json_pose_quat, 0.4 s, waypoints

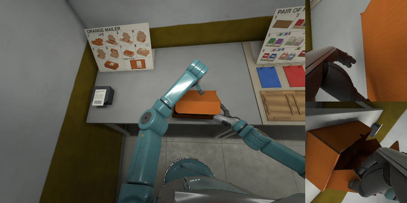R 495 -93 946, 96 -2 -27, -2 99 -13, 0, tips 15 42 123, 19 54 124, 4 55 124. L 599 63 943, -10 52 -85, -63 63 46, 96, tips 15 13 123, 21 -107 124, 4 -108 125. Base. Camera 228 130 1648, 37 16 -91, 5 -99 -15
{"right": {"position": [0.495, -0.093, 0.946], "rotation": [0.603, -0.047, 0.795, -0.046], "gripper": 0.000, "thumb": [0.015, 0.042, 0.123], "index": [0.019, 0.054, 0.124], "middle": [0.004, 0.055, 0.124]}, "left": {"position": [0.599, 0.063, 0.943], "rotation": [0.046, -0.333, 0.902, 0.269], "gripper": 0.096, "thumb": [0.015, 0.013, 0.123], "index": [0.021, -0.107, 0.124], "middle": [0.004, -0.108, 0.125]}, "base": [0.000, 0.000, 0.000]}

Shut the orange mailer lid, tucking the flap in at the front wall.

{"right": {"position": [0.496, -0.093, 0.945], "rotation": [0.603, -0.048, 0.795, -0.047], "thumb": [0.017, 0.050, 0.120], "index": [0.020, 0.047, 0.122], "middle": [0.004, 0.055, 0.123]}, "left": {"position": [0.593, 0.066, 0.917], "rotation": [0.069, -0.264, 0.913, 0.305], "thumb": [0.015, 0.014, 0.123], "middle": [0.004, -0.108, 0.124]}}
